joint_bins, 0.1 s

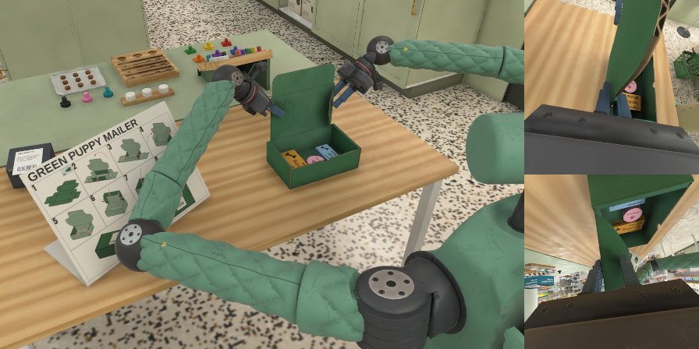R joints 107 48 -100 100 -42 54 -53, 792 -96 174, -1 77 -64, -100 -2 0, 31. L joints 79 43 -61 98 116 -72 -38, 803 86 175, -3 -76 -65, -100 2 2, 7. Torso joints 449. Base. Camera -271 667 910, 70 -34 -62, -44 -90 0

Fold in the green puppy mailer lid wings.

128 126 128 127 127 127 129 54 128 128 128 128 128 128 128 0 128 128 128 128
